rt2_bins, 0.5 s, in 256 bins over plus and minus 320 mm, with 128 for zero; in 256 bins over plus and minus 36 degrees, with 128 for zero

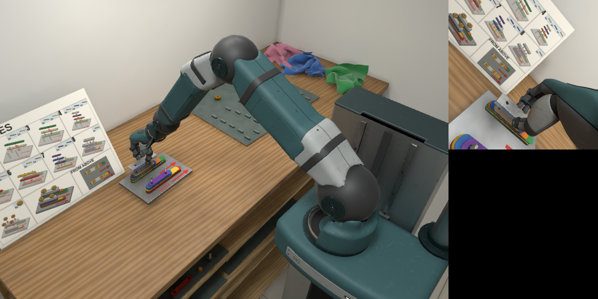R 68 -651 75, -4 -2 -100, 5 -100 2, 18, tips 15 30 124, 23 63 125, 6 63 125. Base. Camera 621 176 924, -58 -51 -64, -68 73 3

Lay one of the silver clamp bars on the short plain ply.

0 129 128 125 128 128 128 247 128 128 128 128 128 128 128 128 128 128 128 128
